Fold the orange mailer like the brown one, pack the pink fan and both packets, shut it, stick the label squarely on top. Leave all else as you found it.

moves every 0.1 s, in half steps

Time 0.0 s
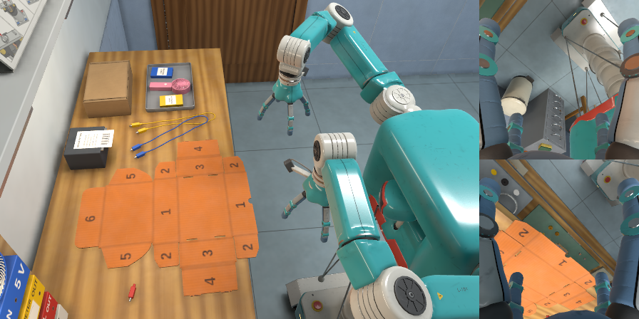C549 R540690461500600499517499401126t500427623i572500623m500572623r428500623e577650522 L552690377500600499483501599126t500573623i573500623m500427623r427500623e566650307

R502498500t500501500i499500500m500499500r501500500 L502498500t500499500i499500500m500501500r501500500
R502496500t500509500i491500500m500491500r509500500 L489504479504494500500t500491500i491500500m500509500r509500500
R502494500t500512500i488500500m500488500r512500500 L469512444510484501500t500488500i488500500m500512500r512500500
Rt500511500i489500500m500489500r511500500 L458518420516478503500t500489500i489500500m500511500r511500500
Rt500508499i490500499m500490499r510500499 L456520416516476503500t500492500i489500500m500511500r511500500
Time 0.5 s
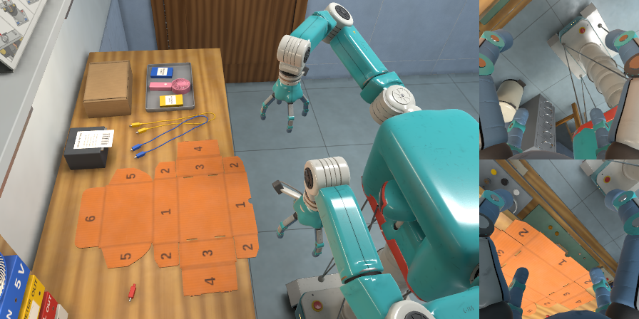C549 R540690460500600499517499401106t500440623i560500624m500560624r440500624e577650522 L545694364499600508471492595107t500560623i560500623m500440623r440500623e568654295

Rt500506500i490500500m500490500r510500500 L456520418516476503500t500494500i489500500m500511500r511500500
Rt500505500i489500500m500489500r511500500 L454520420516476503500t500495500i489500500m500511500r511500500
Rt500505500i488500500m500488500r512500500 L454520418516476503500t500495500i489500500m500511500r511500500
Rt500507500i489500500m500489500r511500500 L454520416514476503500t500494500i489500500m500511500r511500500
Rt500508500i489500500m500489500r511500500 L456520418514476503500t500492500i489500500m500511500r511500500
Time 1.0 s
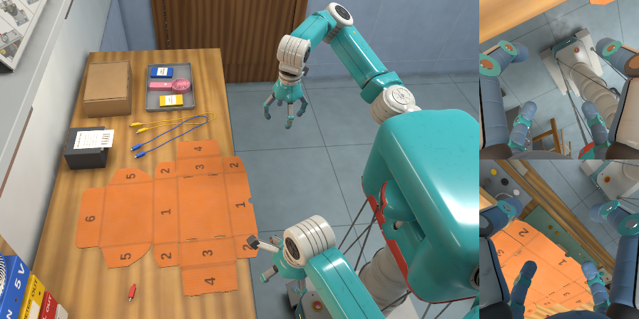C549 R540690460500600499517499401081t500449623i544500623m500544623r456500623e577650522 L532700342493597522451477584082t500551624i544500624m500456624r456500624e577663275

Rt500508500i488500500m500488500r512500500 L456520418516476503500t500491500i488500500m500512500r512500500
Rt500508500i488500500m500488500r512500500 L456520418516476503500t500491500i488500500m500512500r512500500
Rt500509500i488500500m500488500r512500500 L456520418516476503500t500492500i488500500m500512500r512500500
Rt500512500i487500500m500487500r513500500 L456520418516476503500t500489500i487500500m500513500r513500500
Rt500512500i487500500m500487500r513500500 L456520418514476501500t500488500i487500500m500513500r513500500
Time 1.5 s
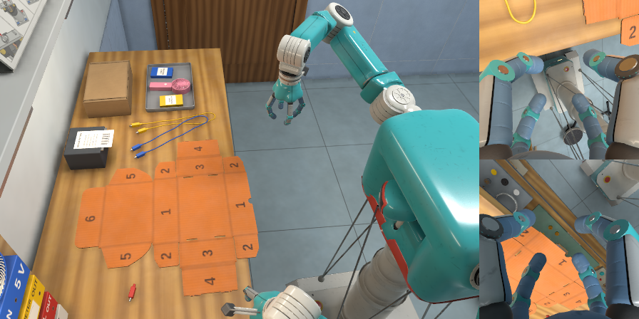C549 R540690460500600499517499401054t500462623i529500624m500529624r471500624e577650522 L520706322485593534435465568055t500539624i529500624m500471624r471500624e587671264

Rt500512500i487500500m500487500r513500500 L458524424514476501500t500487499i487500499m500513499r513500499
Rt500513499i494500499m500494499r506500499 L460532430516476503500t500487499i493500499m500507499r507500499
Rt500513499i493500499m500493499r507500499 L473526449512482503500t500487499i494500499m500506499r506500499
Rt500512500 L489512477t500488500i496500500m500504500r504500500
Rt500507496i485500493m500485493r515500493 Lt500497499i492500497m500508497r508500497
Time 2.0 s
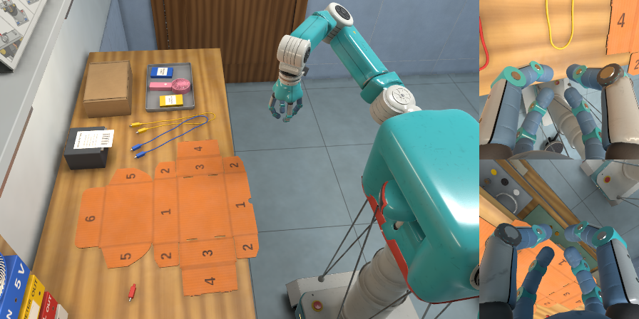C549 R540690460500600499517499401019t500483623i516500623m500516623r484500623e577650522 L511712307477588541426457551021t500518623i516500623m500484623r484500623e590676260

Rt500502500i498500500m500498500r502500500 Lt500487492i475500486m500525486r525500486
Rt500506497i492500496m500492496r508500496 Lt500497499i495500498m500505498r505500498
Rt500516492i481500487m500481487r519500487 Lt500487494i486500491m500514491r514500491
R502496502t500499501i501500501m500501501r499500501 L502496502t500505504i509500504m500493504r491500504
R504494502t500505498i490500495m500489494r510500495 L504494502t500500501i497500499m500504498r503500499
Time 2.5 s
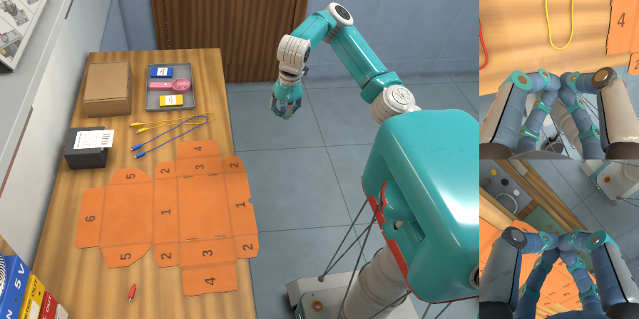C549 R541690461500600499517499401005t500489620i507500619m500508620r493500619e577650522 L511712307477588541426457551007t500511620i508500620m500491620r492500620e590676260

Rt500493504i508500504m500507504r492500504 L504494502t500499500i495500498m500507497r505500498
Rt500496503i508500504m500507503r492500504 Lt500499500i499500500m500502499r501500500
Lt500503503i508500504m500493504r492500504
Lt500504503m500493503
hold
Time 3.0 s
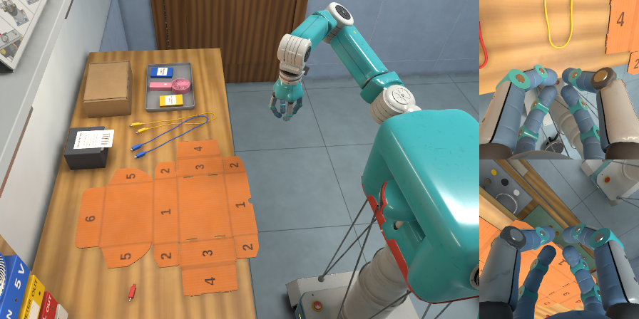C549 R541690461500600499517499401016t500485623i514500623m500514623r486500623e577650522 L511712307477588541426457551014t500514623i513500623m500487623r487500622e590676260

R498498498500502502500
R490500497498504506500
R480500493497508510500
R469502488493514514500
R457502484491516518500
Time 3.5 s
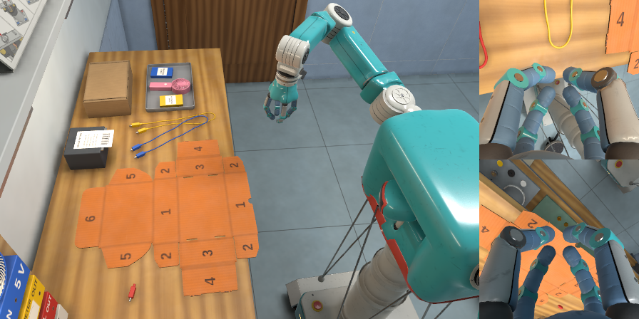C549 R536690459493600497511497401016t500485623i515500623m500515623r485500623e576650521 L511712307477588541426457551016t500515623i514500623m500485623r486500623e590676260

R447500481489520525500
R437498477485522529500e494498494
R429494476482524533500e496494494
R421488474478524537500e492498492
R414484470476524541500e490502495
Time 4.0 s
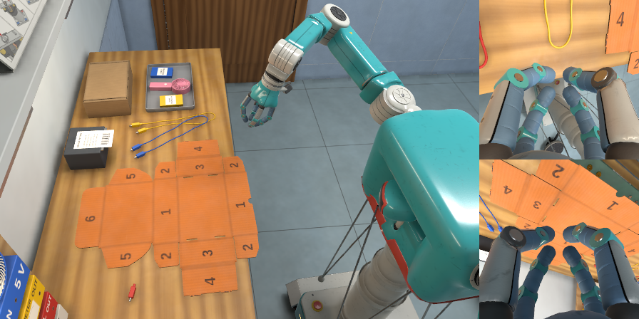C549 R514689451460590485491480403016t500485623i515500623m500515623r485500623e574650520 L511712307477588541426457551016t500515623i514500623m500485623r486500623e590676260

R412478467472522544500e488504493
R412466463468518544500e488502493
R416458458464512546500e488502493
R423450452462504546500e485504491
R435448447460496544500e487502491
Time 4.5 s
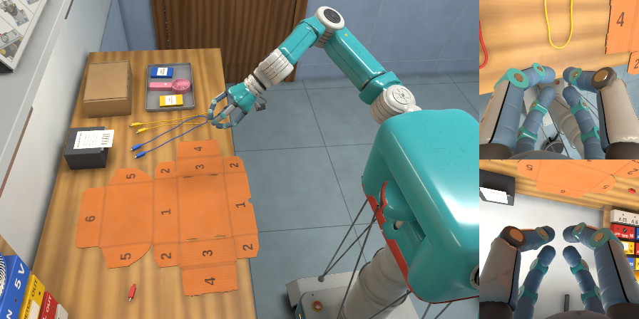C549 R490678439426558466496446416016t500485623i515500623m500515623r485500623e569651517 L511712307477588541426457551016t500515623i514500623m500485623r486500623e590676260

R447446441460488542500e485504489
R464444432464478540500e483506489
R484448427470468538500e481506487
R502456422478460537500e481504485
R518468421490452535500e479506483
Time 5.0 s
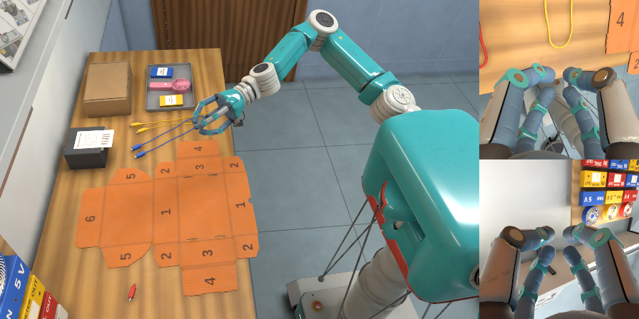C549 R484665418428518433538430439016t500485623i515500623m500515623r485500623e565652513 L511712307477588541426457551016t500515623i514500623m500485623r486500623e590676260

R530480420504446536500e477508481
R538494424514444539500e475506477
R544510430524444543500
R545524438535446548500
R541536448541448554500e472510471
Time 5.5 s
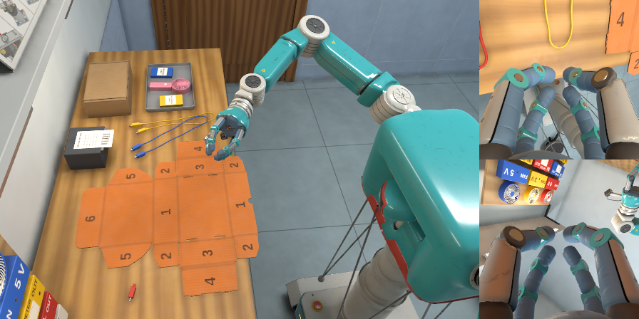C549 R494666400461513409583461459016t500485623i515500623m500515623r485500623e558653506 L511712307477588541426457551016t500515623i514500623m500485623r486500623e590676260

R538546458543448558500e472514471
R530558468545450558500e472514469
R523562477547452558500e474510467
R515564487547454556500e476510467
R508566498545458552500e478510469
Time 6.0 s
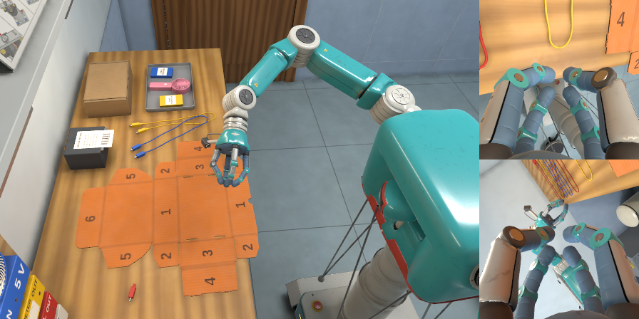C549 R502685392493544411596527506016t500485623i515500623m500515623r485500623e550656498 L511712307477588541426457551016t500515623i514500623m500485623r486500623e590676260

R500566506545460548500e480508469
R495564512544462544500e482508471
R489558517542466538500e485508473
R485552521538472532500e485508473
R485546523536474528500e489508479
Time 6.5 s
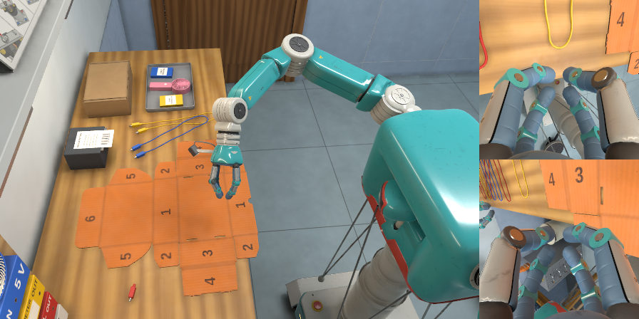C549 R500702397497571430575548546016t500485623i515500623m500515623r485500623e546659490 L511712307477588541426457551016t500515623i514500623m500485623r486500623e590676260

R485538523533478524500e489508479
R483528521529482521500e491504480
R485522519525484517500e493504484
R489516519521486513500e495502488
R493514514515490509500e495502490
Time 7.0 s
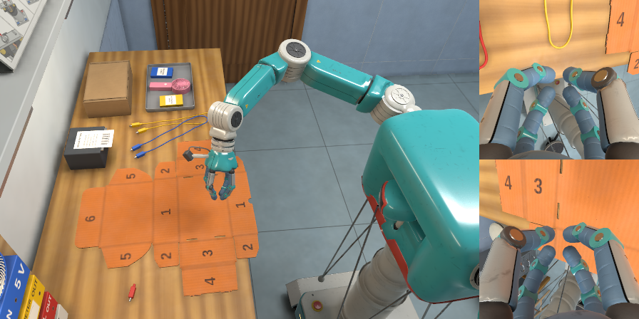C549 R495711403494587451555544571016t500485623i515500623m500515623r485500623e543660485 L511712307477588541426457551016t500515623i514500623m500485623r486500623e590676260

R494508508510494507500e498502494
R496502504
hold
R502496502
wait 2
B500500499
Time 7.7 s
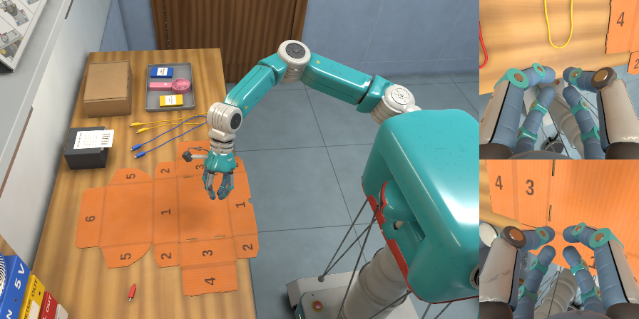C549 R494712404492588454552543574016t500485623i515500623m500515623r485500623e543660485 L511712307477588541426457551016t500515623i514500623m500485623r486500623e590676260

B500500494
B500500485
B500500475
L502496504 B500499466
R502498502 B500498458
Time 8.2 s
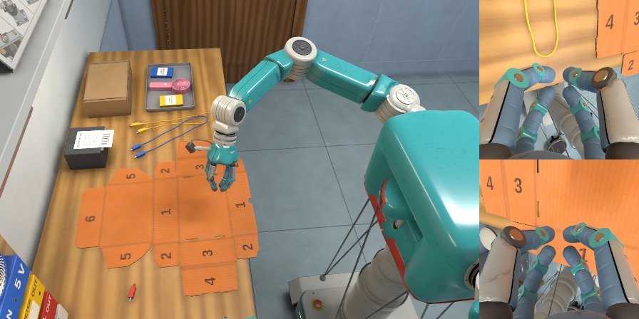C549 R495712413489588454557543570016t500485623i515500623m500515623r485500623e549660490 L506712315480588542429457556016t500515623i514500623m500485623r486500623e582676263

R500498502 B500496451
R500498502 B500495444
L500498502 B500492439
B500490434
B500488431
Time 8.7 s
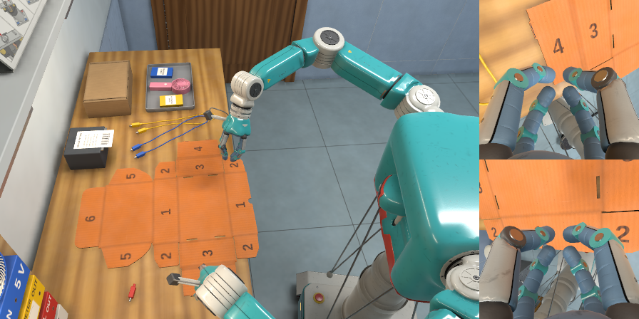C549 R503712442479588458571543555016t500485623i515500623m500515623r485500623e573660505 L492712345490588546444457571016t500515623i514500623m500485623r486500623e554676276

R502498502 B501485428
L500498502 B501482425
R500498502 B502480424
B502477422
B504474424
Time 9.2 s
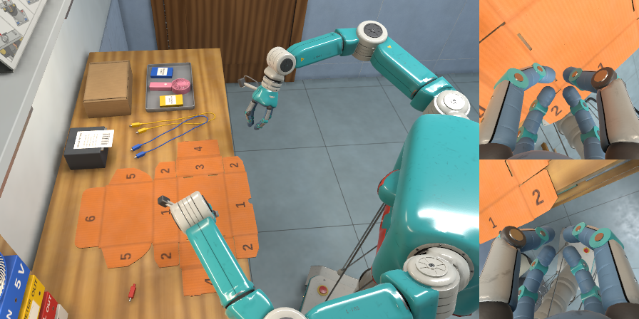C549 R523712477468588466584543532016t500485623i515500623m500515623r485500623e609660516 L484712387504588547467457584016t500515623i515500623m500485623r486500623e523676303

B505471430
L500498502 B505468439
B504465451
B503463454
B503460457
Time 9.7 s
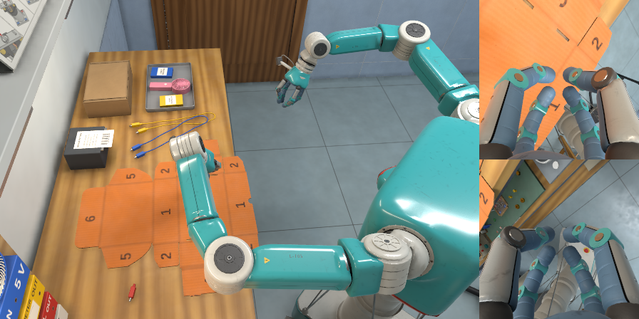C549 R548712503460588476590543508016t500485623i515500623m500515623r485500623e641660518 L485712428516588544491457590016t500515623i515500623m500485623r486500623e500676337

B503458461
L500498500 B502456473
R498498498 B501454486
B501453485
B500453486
